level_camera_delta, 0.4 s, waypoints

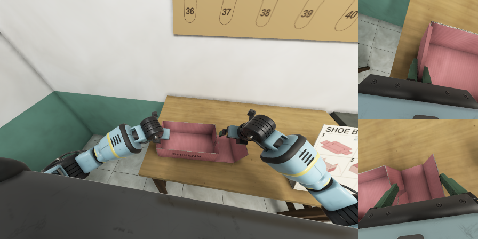R 265 494 334, 3 89 46, 99 4 -15, 108. L -97 553 368, 4 91 41, 100 0 -10, 6. Base. Camera 594, 0 74 67, 100 0 0

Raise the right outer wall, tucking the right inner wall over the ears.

R514497499500500500499 L502505500502500499501 B500500500
